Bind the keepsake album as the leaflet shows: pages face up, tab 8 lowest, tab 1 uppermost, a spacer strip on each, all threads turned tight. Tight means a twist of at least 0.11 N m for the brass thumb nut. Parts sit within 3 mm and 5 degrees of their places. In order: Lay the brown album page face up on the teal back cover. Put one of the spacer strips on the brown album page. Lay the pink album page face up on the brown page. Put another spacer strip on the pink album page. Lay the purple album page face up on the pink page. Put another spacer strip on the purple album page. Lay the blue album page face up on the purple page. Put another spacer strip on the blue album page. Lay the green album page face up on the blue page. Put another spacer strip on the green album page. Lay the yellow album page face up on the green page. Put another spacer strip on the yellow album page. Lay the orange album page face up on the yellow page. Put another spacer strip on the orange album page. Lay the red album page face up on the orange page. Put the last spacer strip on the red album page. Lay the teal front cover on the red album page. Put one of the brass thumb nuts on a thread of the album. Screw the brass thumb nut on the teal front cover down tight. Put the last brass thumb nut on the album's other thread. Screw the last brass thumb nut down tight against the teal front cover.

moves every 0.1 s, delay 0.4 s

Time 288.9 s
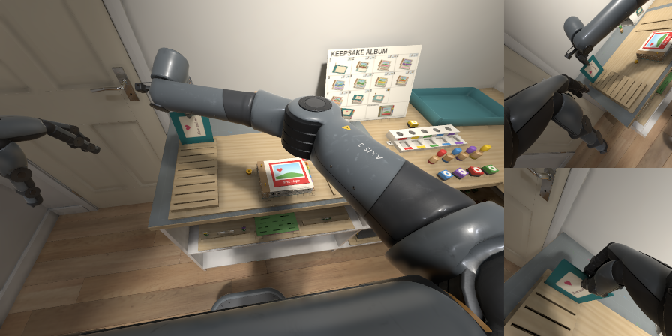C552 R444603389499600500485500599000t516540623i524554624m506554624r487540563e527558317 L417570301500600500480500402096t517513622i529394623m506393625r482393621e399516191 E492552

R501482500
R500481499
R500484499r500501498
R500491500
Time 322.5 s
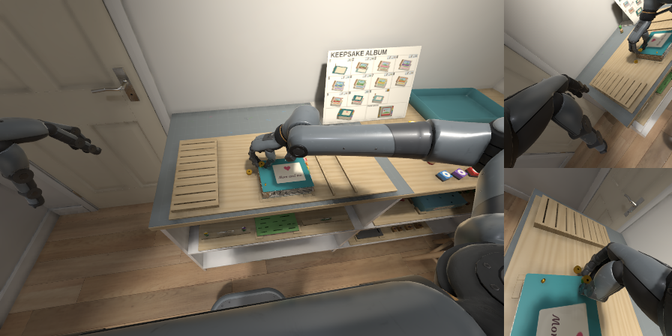C552 R508629354500600501409499542014t517530623i525560625m506561624r486542556e605556302 L417570301500600500480500402096t517513622i529394623m506393625r482393621e399516192 E492552

R501502502501539500500
R501502501500543500500
R501502501500548500500
R501502502500550500500e465525518
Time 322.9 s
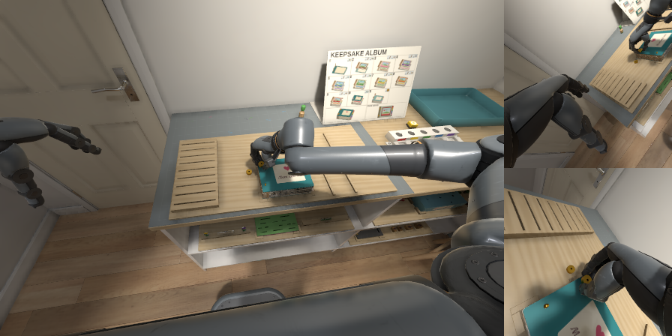C552 R507628354499600502445498583014t517530623i525560625m506561624r486542556e606565300 L417570301500600500480500402096t517513622i529394623m506393625r482393621e399516192 E492552

R501501501500550499500
R501501500500542499500
R501501500500532499500
R501501500500520499500
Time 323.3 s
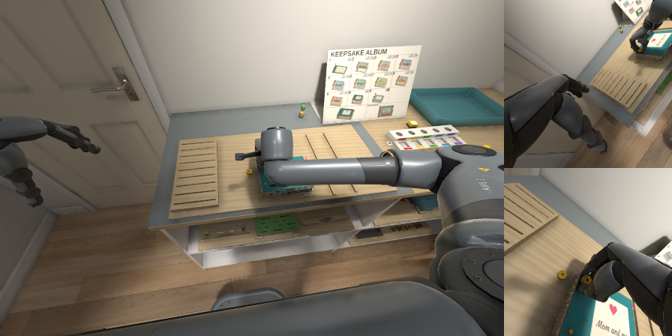C552 R507628355498600501510499600014t516529623i525560624m506560624r486542556e595576305 L417570301500600500480500402096t517513622i529394623m506393625r482393621e399516191 E492552

Rt501509497i500496499m500498499
Rt501508498i500497500m500498500
Ri500496499
Rt501510498m500497499
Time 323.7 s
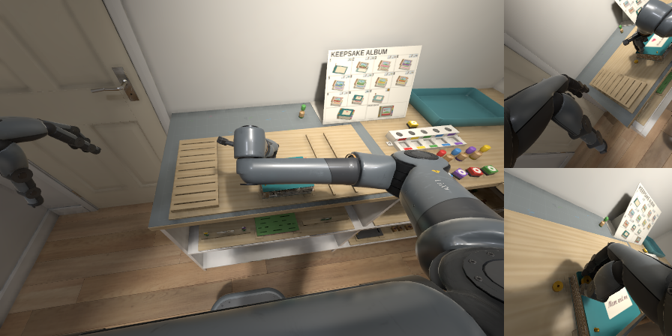C552 R508628355498600502554499584014t516529623i525560624m506560624r486542556e585583308 L417570301500600500480500402096t517513622i529394623m506393625r482393621e399516191 E492552

R501501500t501509498
Rt501504499i500498499m500499499
Rt500499500i500501500m500501500
Ri500501500m500502500
Rt500498500i500502500m500502500
Rt500498500i500503500m500503500
Rt500495499i501506500m500505500r500500501
Rt500494500i501510500m500506500r500499505
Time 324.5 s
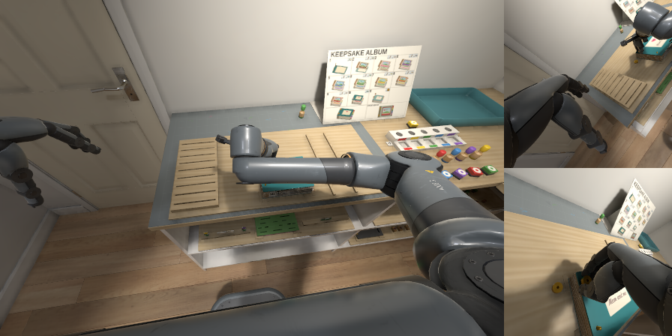C552 R508628355499600502557499582017t516528623i525561625m506562624r486542556e582584309 L417570301500600500480500402096t517513622i529394623m506393625r482393621e399516191 E492552

Ri501510500
Rt500499500i501508500r500499505
Rt500502500r500499505
R500500500500491500500r500499505e508492500
R500500500500479499500i500500501
